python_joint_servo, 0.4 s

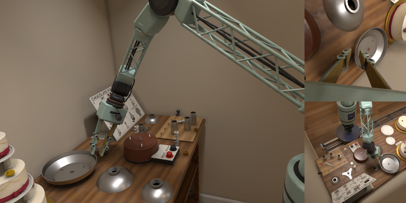R joints 16 52 93 53 34 -21, 945 -114 77, 31 37 -87, 57 66 49, 36. Torso joints 103. Camera 286 708 665, 37 -87 -33, -93 -36 -7
arm.servo_j([0.287, 0.909, 1.629, 0.924, 0.590, -0.361])
arm.gripper.move(0.036)
torso.move(0.103)

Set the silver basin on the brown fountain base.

arm.servo_j([0.277, 0.924, 1.628, 0.938, 0.570, -0.373])
